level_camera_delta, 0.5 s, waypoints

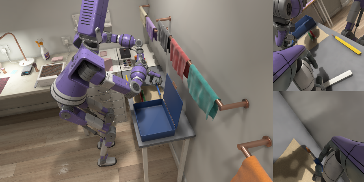R 102 990 1191, 9 89 -44, 99 -5 12, 2, tips 17 33 106, 19 57 108, 6 44 68, -10 41 60. L -32 989 1440, 0 100 -1, -10 1 100, 12, tips 17 -28 106, 17 -67 108, 6 -43 74, -10 -40 66. Base. Camera 1757, -4 65 76, 100 6 0

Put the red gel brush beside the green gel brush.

R430501495500500500498t500502499i500497498m500500499r500501499 L500524512501509500501t500500500i500501501m500500500r500500500 B500500500
